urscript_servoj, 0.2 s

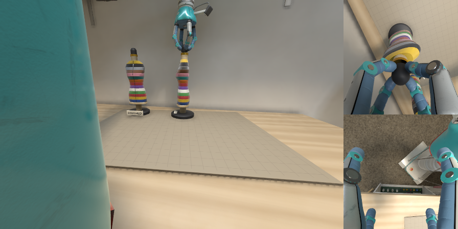R joints 134 64 -90 100 -36 115 153, 312 -221 368, -28 -20 -94, -9 98 -19, 126, tips 0 -73 123, 72 0 123, 0 72 123, -72 0 123. L joints 118 82 -101 69 -67 103 -98, 479 491 301, 0 0 -100, -31 -95 0, 22, tips 0 18 122, 18 0 122, 0 -18 122, -18 0 122. Torso joints 373. Base. Head 56 18. Camera 130 77 188, 54 78 -31, 82 -57 0
servoj([2.3411, 1.1152, -1.5742, 1.7481, -0.6351, 2.0155, 2.6723]) # right
rq_move(0) # right
set_thumb([0.000, -0.073, 0.123]) # right
set_index([0.072, 0.000, 0.123]) # right
set_middle([0.000, 0.072, 0.123]) # right
set_ring([-0.072, 0.000, 0.123]) # right
servoj([2.0667, 1.4316, -1.7560, 1.2096, -1.1633, 1.8049, -1.7152]) # left
rq_move(210) # left
set_thumb([0.000, 0.018, 0.122]) # left
set_index([0.018, 0.000, 0.122]) # left
set_middle([0.000, -0.018, 0.122]) # left
set_ring([-0.018, 0.000, 0.122]) # left
set_torso([0.373])
set_base([0.000, 0.000, 0.0000])
set_head([0.9693, 0.3183])

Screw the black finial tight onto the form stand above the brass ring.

servoj([2.3417, 1.1165, -1.5739, 1.7493, -0.6348, 2.0154, 2.6724]) # right
servoj([2.0300, 1.4351, -1.6917, 1.2132, -1.1877, 1.8269, -2.1662]) # left
rq_move(240) # left
set_thumb([0.000, 0.010, 0.118]) # left
set_index([0.008, 0.000, 0.118]) # left
set_middle([0.000, -0.008, 0.118]) # left
set_ring([-0.007, 0.000, 0.117]) # left
set_head([0.9666, 0.3195])
